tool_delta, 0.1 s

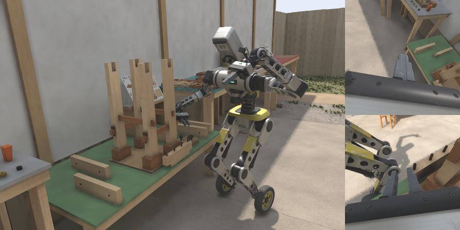R 77 653 1969, 37 42 -83, -87 -15 -47, 22. L 229 206 1195, -79 52 -31, -38 -4 92, 0. Base. Camera 846, -2 28 96, 100 5 0

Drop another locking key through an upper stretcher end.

R465481486513492497500 L500500500 B500500500
